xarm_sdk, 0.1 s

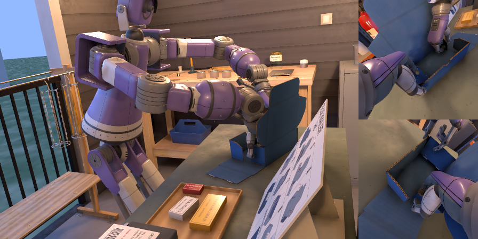R 542 -117 12, -8 -24 -97, 28 93 -25, 0, tips 20 33 107, 21 48 102, 6 45 62, -10 43 56. L 544 79 64, -11 -17 -98, -77 63 -3, 28, tips 16 -15 125, 16 -73 125, 6 -43 72, -10 -41 65. Base. Camera 763 -1093 468, -43 86 -28, 90 41 -11
right.set_servo_cartesian([542.3, -116.6, 11.9, -165.6, -0.5, 163.0])
right.set_gripper_position(0)
right.move_thumb(20.2, 33.0, 107.1)
right.move_index(20.5, 47.9, 101.9)
right.move_middle(6.4, 44.7, 62.3)
right.move_ring(-9.9, 43.0, 55.6)
left.set_servo_cartesian([544.0, 79.2, 63.5, -178.4, -11.5, -129.5])
left.set_gripper_position(247)
left.move_thumb(15.6, -15.2, 124.6)
left.move_index(15.6, -73.0, 125.4)
left.move_middle(6.3, -43.2, 72.4)
left.move_ring(-9.9, -40.8, 64.9)
base.move(0.0, 0.0, 0.0)

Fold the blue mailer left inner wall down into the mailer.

right.set_servo_cartesian([538.9, -115.7, -0.2, -165.2, -0.9, 163.6])
right.move_thumb(19.7, 52.4, 96.4)
right.move_index(22.6, 35.9, 97.2)
left.set_servo_cartesian([544.7, 81.2, 51.4, -179.9, -12.3, -129.5])
left.set_gripper_position(219)
left.move_thumb(15.1, -17.5, 124.4)
left.move_index(15.2, -71.1, 125.5)
left.move_middle(6.2, -43.5, 71.8)
left.move_ring(-9.8, -40.8, 64.5)
base.move(0.0, 0.1, 0.0)
